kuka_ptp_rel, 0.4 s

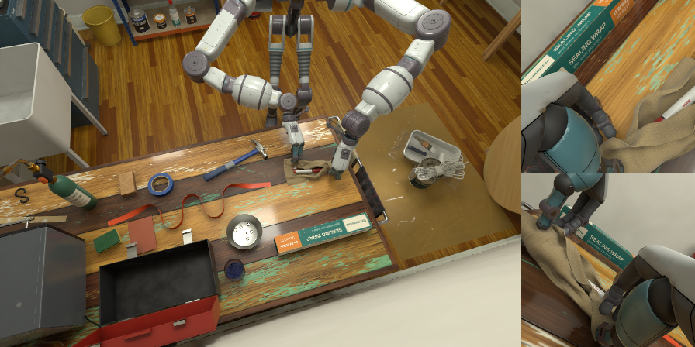R joints 95 40 -90 112 3 -67 81, 776 -41 28, 42 -1 -91, 89 17 41, 12, tips 22 42 153, 30 74 154, 6 74 154. L joints -50 147 59 87 78 -44 53, 854 126 59, -17 0 -98, -97 18 17, 29, tips 21 -30 153, 29 -79 155, 6 -80 154. Torso joints 387. Base. Camera 1442 -218 1192, -44 1 -90, 1 100 0

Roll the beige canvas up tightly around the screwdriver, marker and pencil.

R: GRIP(13.9)
R: SET_thumb({thumb_x 0.6, thumb_y -1.2, thumb_z -0.2})
L: PTP_REL {A1 -0.02, A2 0.02, A3 0.01, A4 -0.05, A5 0.04, A6 0.01, A7 -0.05}
L: GRIP(14.4)
L: SET_thumb({thumb_x -0.1, thumb_y -6.0, thumb_z 0.2})
L: SET_index({index_x 0.0, index_y 7.8, index_z 0.1})
L: SET_middle({middle_x 0.0, middle_y 6.4, middle_z 0.1})
